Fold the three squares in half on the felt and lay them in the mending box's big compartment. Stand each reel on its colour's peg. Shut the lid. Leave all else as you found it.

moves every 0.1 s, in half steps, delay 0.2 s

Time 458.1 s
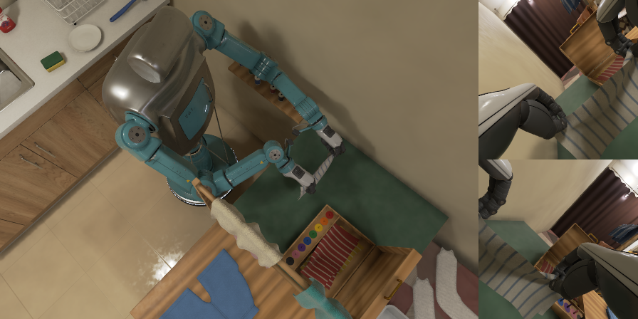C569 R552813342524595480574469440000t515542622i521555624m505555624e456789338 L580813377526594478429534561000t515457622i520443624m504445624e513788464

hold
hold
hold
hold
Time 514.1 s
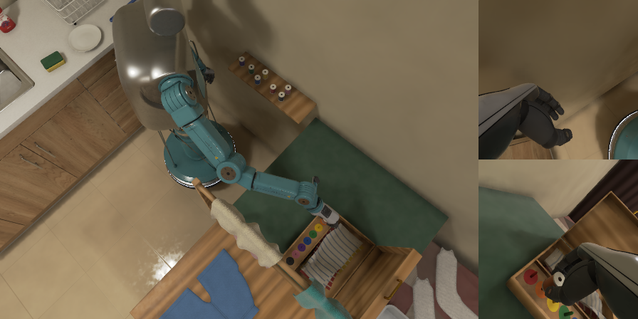C569 R573838316506600495581493442020t515528625i521563625m504562625e481785354 L432927536480594473445466424030t515476624i521431625m504431625e398810552

R500502500
hold
hold
R498508499
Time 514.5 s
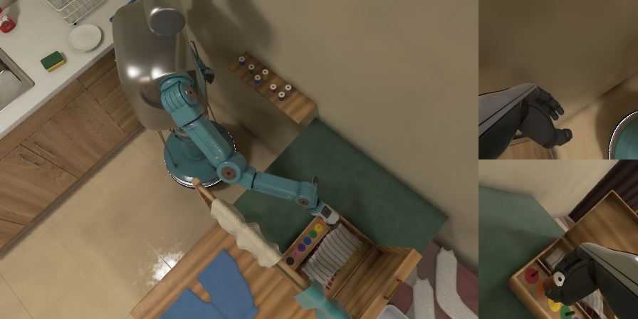C569 R573839316506600495581493442020t515528625i521563625m504562625e481785354 L432927536480594473445466424030t515476624i521431625m504431625e398810552

R498514499
R499518502
R499516502
R500510500
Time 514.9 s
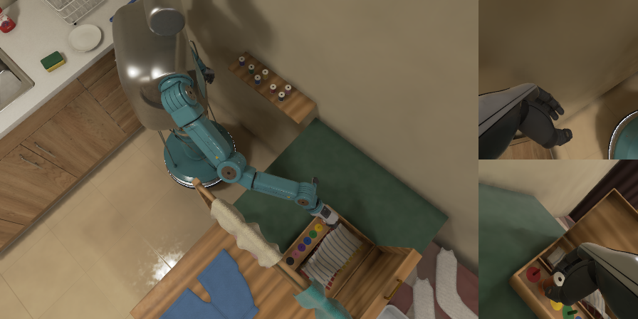C569 R572842316505600495581493442020t515528625i521563625m504562625e481786355 L432927536480594473445466424030t515476624i521431625m504431625e398810552

R500504500
hold
hold
R500502500502500501500t501505499i500496499m500499500
Rt500499500i500499500m500499500
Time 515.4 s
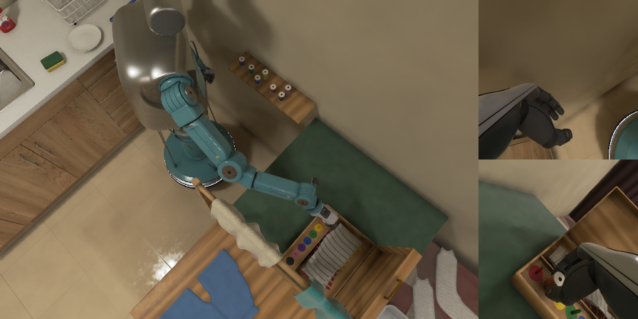C569 R573842316506600495581493442020t515528624i521563625m504562625e482786355 L432927536480594473445466424030t515476624i521431625m504431625e398810552

Ri500501500m500501500
Rt500498500i500502500m500502500
Rt500498500i500503500m500503500
Rt500497500i500503500m500503500
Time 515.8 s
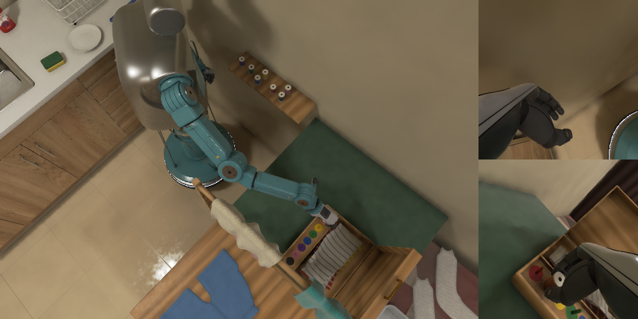C569 R572843316505600496581493442023t515526625i521564626m504563626e482786355 L432927536480594473445466424030t515476624i521431625m504431625e398810552

Rt500494500i500507500m500508500
Rt500496500
Rt500498500
hold
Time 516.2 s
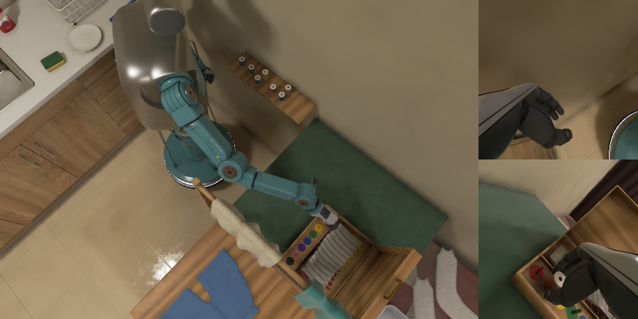C569 R572843316505600496581493442034t515521625i521571626m504570626e482786355 L432927536480594473445466424030t515476624i521431625m504431625e398810552

hold
hold
R500492500
R500480500
R498472499
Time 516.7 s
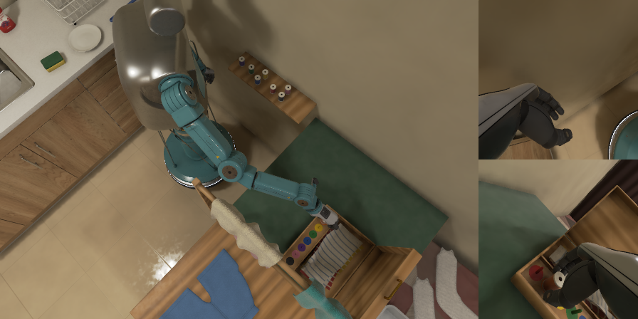C569 R573843316505600496581493442036t515521625i521572626m504572626e482786355 L432927536480594473445466424030t515476624i521431625m504431625e398810552

R498470499
R500470500
R502468501
R500476500
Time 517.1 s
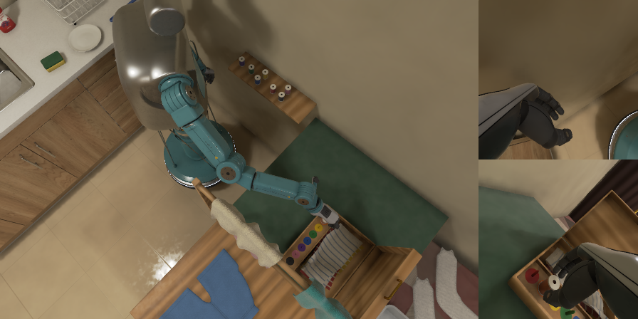C569 R572836316506600496581493442036t515521625i521572626m504572626e480785353 L432927536480594473445466424030t515476624i521431625m504431625e398810552

R501488498
hold
R500500500
hold
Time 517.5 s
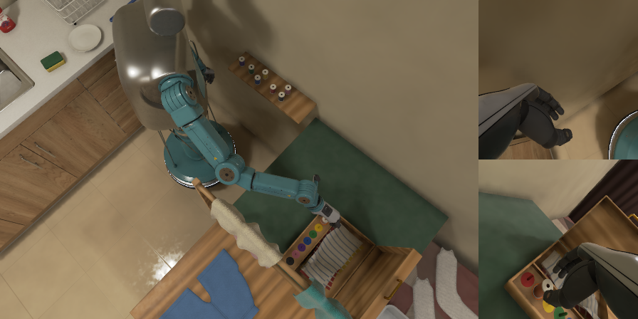C569 R572833316506600496581493442036t515521625i521572626m504572626e480784352 L432927536480594473445466424030t515476624i521431625m504431625e398810552

hold
R494486523500496500500
R489474549500492500500
R484472558500490500500
R482474559500490500500
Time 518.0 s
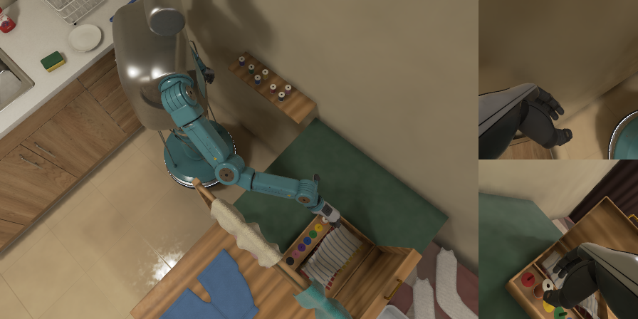C569 R571830321506600496583493445036t515521625i521572626m504572626e477786351 L432927536480594473445466424030t515476624i521431625m504431625e398810552

R481476561500490500500e471506486
R478476565502490501500m500501500
R476478568502486501500
R473480569502482501500i500501500
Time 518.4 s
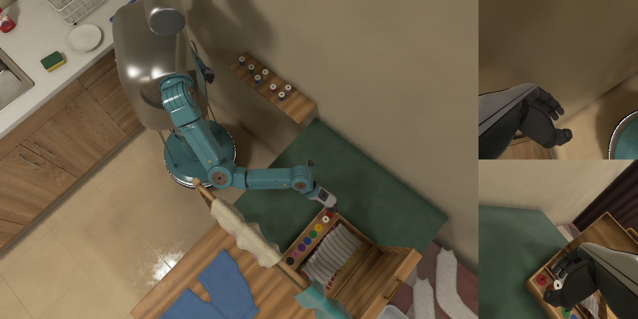C569 R567824334506600496587492451036t515521625i521572626m504572626e470788348 L432927536480594473445466424030t515476624i521431625m504431625e398810552

R469480570499480502500
R464480573499478502500t500499500
R461482576502478501500
R458482578502480501500i500501500m500501500
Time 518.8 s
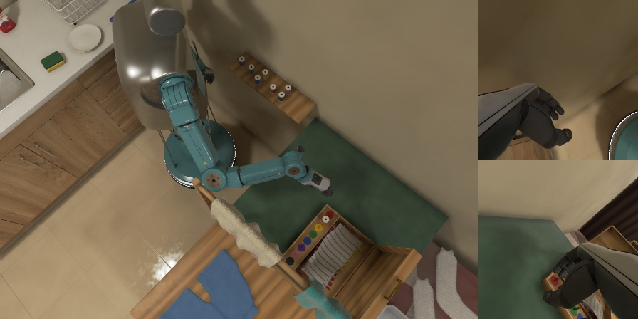C569 R562820347507600496592493462037t515521625i521573626m504573626e465789346 L432927536480594473445466424030t515476624i521431625m504431625e398810552

R457482582502480501500
R455482583501480502500
R452482585501480502500
R452482585500478500500t500499500i500501500
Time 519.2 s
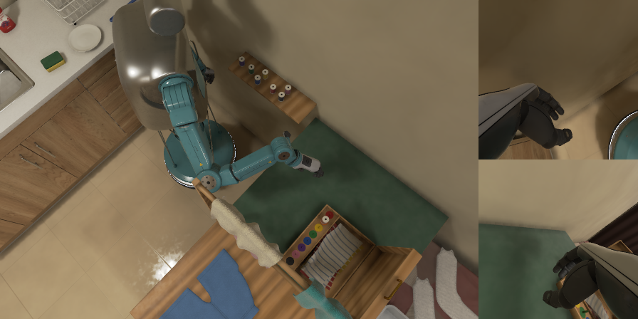C569 R552816367507600498597493478039t515520625i521574626m504574626e460791346 L432927536480594473445466424030t515476624i521431625m504431625e398810552

R452484585500478500500
R452484585501480502500m500501500
R454484585501480502500
R454486585500480500500t500499500
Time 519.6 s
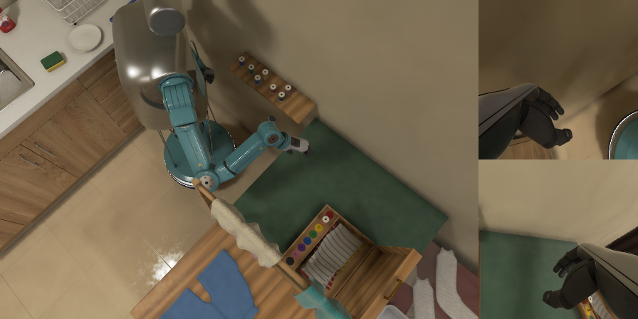C569 R542813383507600499599492492040t515519625i521575626m504574626e459793347 L432927536480594473445466424030t515476624i521431625m504431625e398810552

R456488586500480500500
R457488584501478502500i500501500m500501500
R462488581502478501500
R464492581502480501500t501499500
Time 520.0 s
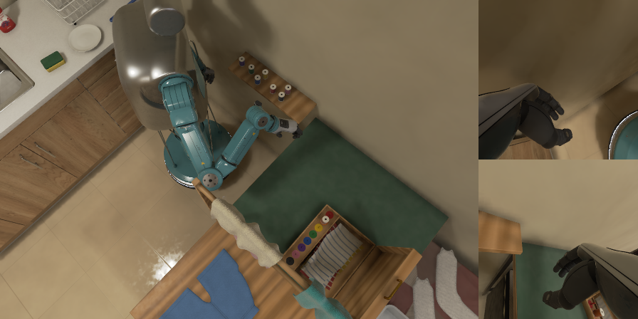C569 R532809404507600500599493509041t515519625i521575626m504575626e462795351 L432927536480594473445466424030t515476624i521431625m504431625e398810552

R466492580500480500500
R471494577499480502500i500501500
R476496574501480502500t500499500
R481498571502480501500
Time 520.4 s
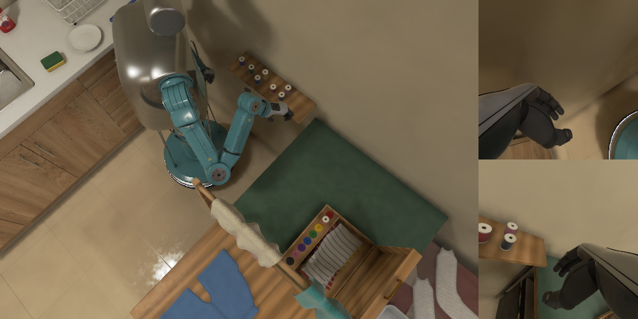C569 R525808421507600501597493523043t515518625i521576626m504576626e469799359 L432927536480594473445466424030t515476624i521431625m504431625e398810552

R485500571500482500500
R490504570500486500500
R495508571502490501500
R500512570502490501500
